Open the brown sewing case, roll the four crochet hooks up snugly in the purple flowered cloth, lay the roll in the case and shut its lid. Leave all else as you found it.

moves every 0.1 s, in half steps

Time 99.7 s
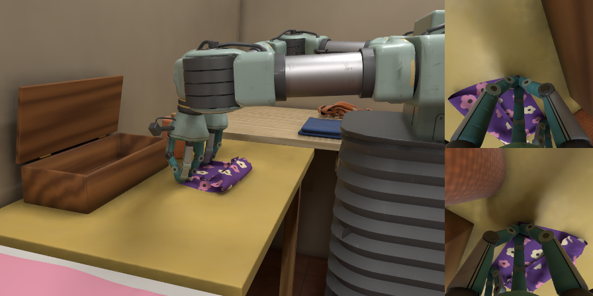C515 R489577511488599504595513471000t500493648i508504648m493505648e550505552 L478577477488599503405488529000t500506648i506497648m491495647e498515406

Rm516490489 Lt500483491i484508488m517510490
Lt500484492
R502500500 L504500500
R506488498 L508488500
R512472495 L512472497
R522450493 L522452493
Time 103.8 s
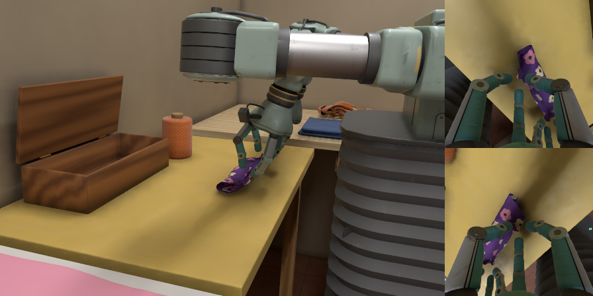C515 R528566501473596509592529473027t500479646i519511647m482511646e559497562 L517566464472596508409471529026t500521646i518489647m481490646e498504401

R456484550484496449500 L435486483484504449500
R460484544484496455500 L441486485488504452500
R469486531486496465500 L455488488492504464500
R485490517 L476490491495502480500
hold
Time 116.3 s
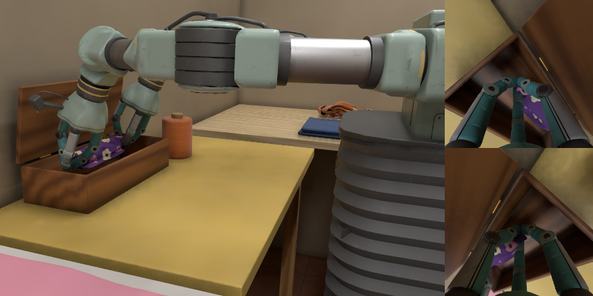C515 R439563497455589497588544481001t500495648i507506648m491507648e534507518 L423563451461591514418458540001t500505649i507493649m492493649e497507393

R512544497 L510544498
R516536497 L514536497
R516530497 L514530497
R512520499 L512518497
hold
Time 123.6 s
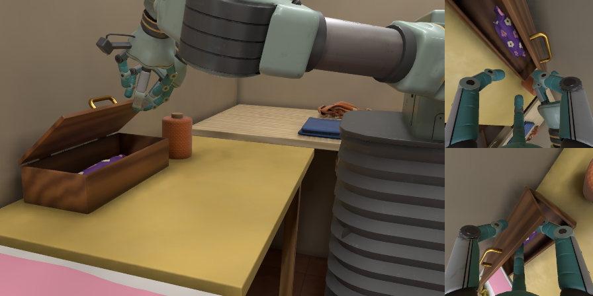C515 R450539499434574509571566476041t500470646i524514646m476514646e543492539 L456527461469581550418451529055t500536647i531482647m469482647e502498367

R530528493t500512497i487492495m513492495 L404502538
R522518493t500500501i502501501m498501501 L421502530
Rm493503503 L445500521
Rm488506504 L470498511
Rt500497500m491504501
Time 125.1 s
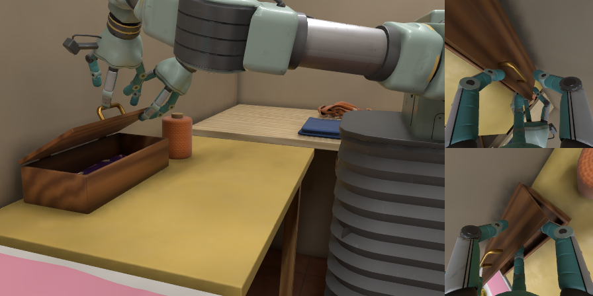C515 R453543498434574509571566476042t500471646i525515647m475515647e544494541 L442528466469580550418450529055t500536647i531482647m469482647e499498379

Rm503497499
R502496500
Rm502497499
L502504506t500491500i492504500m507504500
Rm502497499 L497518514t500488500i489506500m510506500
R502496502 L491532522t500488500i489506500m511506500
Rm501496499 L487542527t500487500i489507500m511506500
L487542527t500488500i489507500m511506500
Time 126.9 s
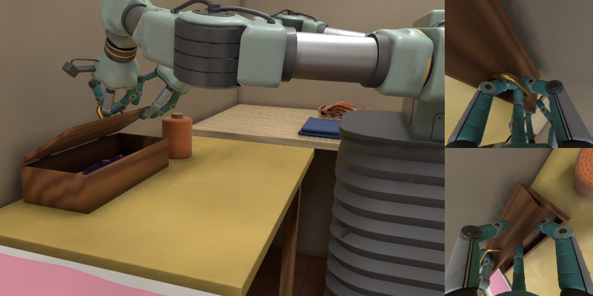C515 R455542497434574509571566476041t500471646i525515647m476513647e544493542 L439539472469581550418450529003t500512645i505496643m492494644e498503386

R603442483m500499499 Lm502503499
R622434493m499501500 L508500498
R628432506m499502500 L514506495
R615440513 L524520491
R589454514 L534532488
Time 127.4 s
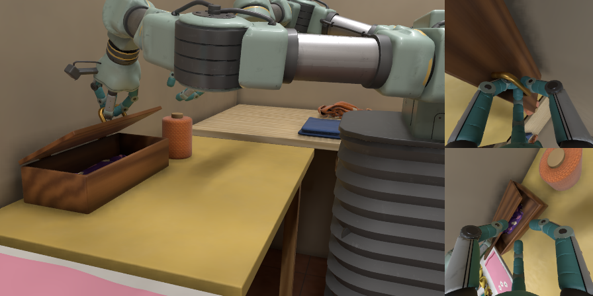C515 R478530496433574508571567476042t500471646i525515647m475514646e554481551 L440540472469581550418450529004t500512646i506495643m492493645e498505384

R558472509 L535542486
R530486505 L534546488i498502499
L528542491m502504498
R504496500 L522534491i497502499m503504498
L518524493t500497499i499500500m502503499
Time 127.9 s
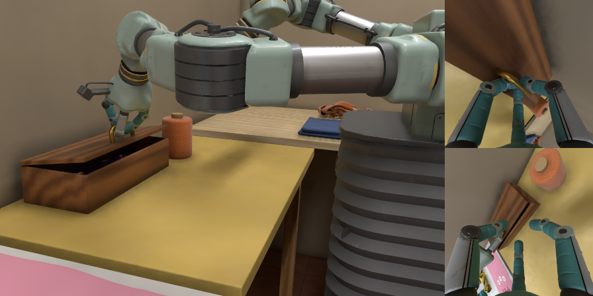C515 R485526498434574508571566476042t500471646i525515647m475514646e558478554 L446550470468580550418450529003t500511645i506496643m491494645e499510379

L514516495i500501500
L510508498
L508504498
L506502498t500497499i500499500m501502499
L506502498t500498500i501499501m499502500
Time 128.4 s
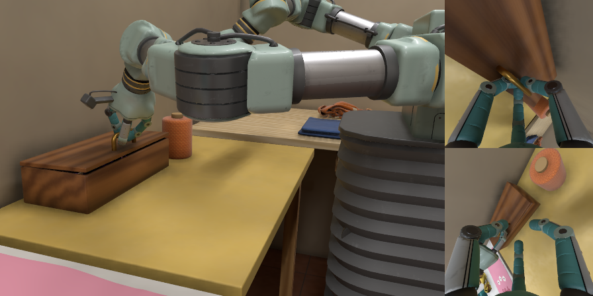C515 R485526498434574509571566476042t500471646i525515647m475514646e558478554 L447553469468580550418450529003t500512646i506497644m492494645e499512377

Lt500499500i502498501m499501500
L506500500i502499501m498500500
L504502500i502499501
L504502500i502499501
L504502500m499501501
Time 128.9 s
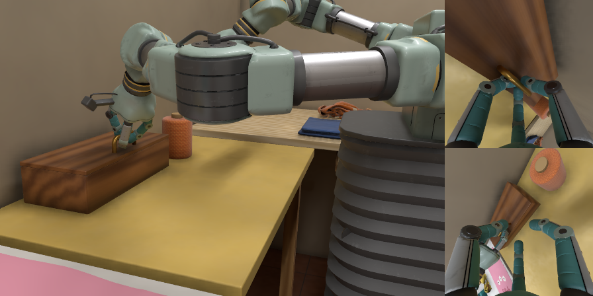C515 R485526498434574509571566476042t500471646i525515647m475514646e558478554 L448554469469580550418450529007t500512647i508495645m490493645e499513377

L504502500t500499500
L506504500m499500501
hold
L504502500t500500499i502499501
Lt500500499
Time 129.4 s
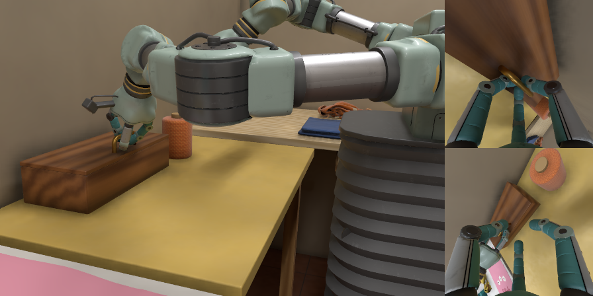C515 R485526498434574509571566476042t500471646i525515647m475514646e558478554 L448555469469581550418450529009t500513647i510494646m489493646e499514377

hold
hold
L502496500t500501499i504498501m498499500
Lt500510499i512493501m491495500
L502494500t500521499i522487500m484491500
L504492498t500518500i524486500
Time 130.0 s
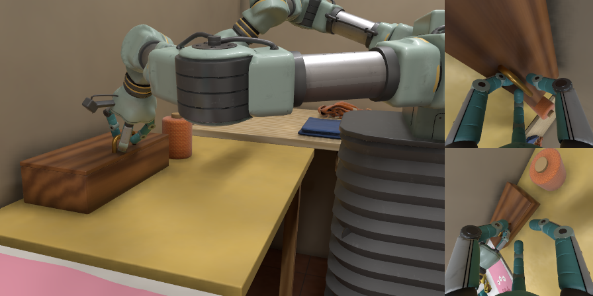C515 R485526498434574509571566476042t500471646i525515647m475514646e558478554 L448554469469580550418450529032t500527646i518490644m479488646e499513377

L508484492t500510500i524486500
L511474481t500501501i520487501
L523450467i516489501m498499500
L540426454i510492501
L564412449i498501502
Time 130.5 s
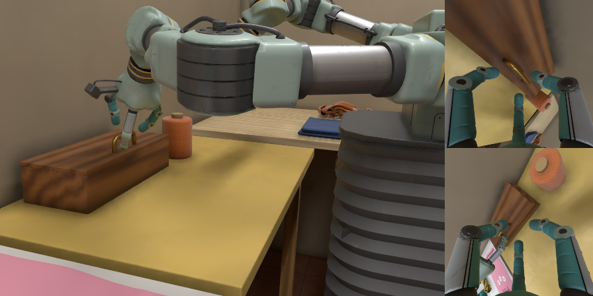C515 R484526498434574508571566476042t500471646i525515647m475514646e558478554 L452545463468580550418450528058t500532647i540476645m473484646e500509372

L588416450i490506502
L600428455i488507501
L600442461
L583458470i495503500
L559472481
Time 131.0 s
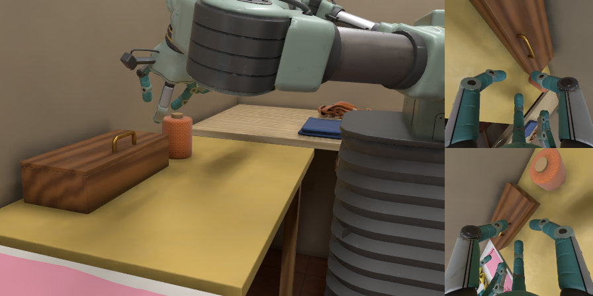C515 R485526498434574509571566476042t500471646i525515647m475514646e558478554 L471533455468580550418450528048t500532647i528483647m472484646e505502359

L534484490
hold
hold
hold
hold
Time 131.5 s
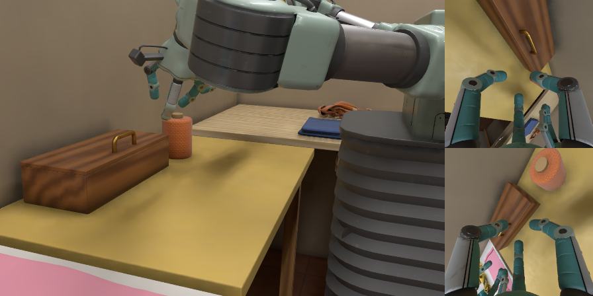C515 R485526498434574509571566476042t500471646i525515647m475514646e558478554 L473531454469580550418450529048t500532647i528484647m472484646e505501357

hold
hold
hold
hold
hold
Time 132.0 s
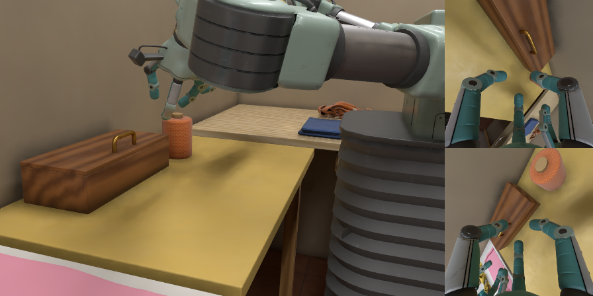C515 R485526498434574509571566476042t500471646i525515647m475514646e558478554 L473531454469580550418450529048t500532647i528484647m472484646e505501357

done
